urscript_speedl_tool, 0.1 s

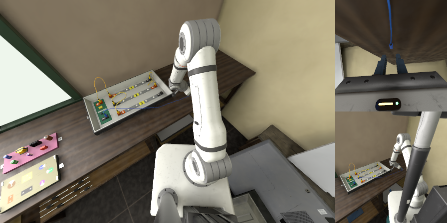R 197 633 582, 69 65 31, -42 1 91, 23. Camera 686, 0 85 53, 100 0 0

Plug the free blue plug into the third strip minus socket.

speedl(in_tool([-0.012, 0.003, 0.051, 0.00, 0.00, 0.00]), a=5)
rq_move(203)
